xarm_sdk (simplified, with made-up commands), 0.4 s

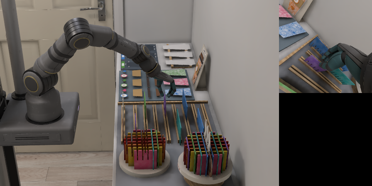R 542 120 908, 0 0 -100, 100 0 0, 12, tips 13 27 104, 18 52 105, 4 52 105. Base. Camera 390 -1490 1811, 2 87 -49, 100 -3 0
arm.set_servo_cartesian([541.6, 120.2, 908.0, -180.0, 0.0, 89.8])
arm.set_gripper_position(126)
arm.move_thumb(12.5, 27.4, 104.2)
arm.move_index(17.8, 51.7, 105.1)
arm.move_middle(3.7, 52.1, 105.2)
base.move(0.0, 0.0, 0.0)

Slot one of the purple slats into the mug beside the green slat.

arm.set_servo_cartesian([541.3, 119.9, 897.2, -180.1, -0.1, 89.9])
arm.set_gripper_position(128)
arm.move_thumb(12.4, 27.4, 104.2)
arm.move_index(17.8, 51.8, 105.1)
arm.move_middle(3.8, 52.2, 105.2)
